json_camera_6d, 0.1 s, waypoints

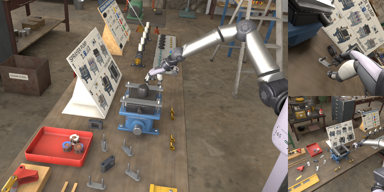R 45 -48 1253, -9 85 52, -98 -16 10, 26, tips 13 20 104, 20 59 105, 5 59 105, -8 34 56. Base. Camera 677, 8 -85 -52
{"arm": {"position": [0.045, -0.048, 1.253], "rotation": [-0.166, 0.504, -0.847, -0.982, -0.160, 0.097], "gripper": 0.026, "thumb": [0.013, 0.020, 0.104], "index": [0.020, 0.059, 0.105], "middle": [0.005, 0.059, 0.105], "ring": [-0.008, 0.034, 0.056]}, "base": [0.000, 0.000, 0.000]}

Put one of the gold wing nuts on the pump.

{"arm": {"position": [0.079, -0.037, 1.245], "rotation": [-0.169, 0.505, -0.846, -0.983, -0.151, 0.107], "gripper": 0.026, "thumb": [0.013, 0.020, 0.104], "index": [0.020, 0.059, 0.105], "middle": [0.005, 0.059, 0.105], "ring": [-0.008, 0.034, 0.055]}, "base": [-0.001, 0.000, 0.000]}
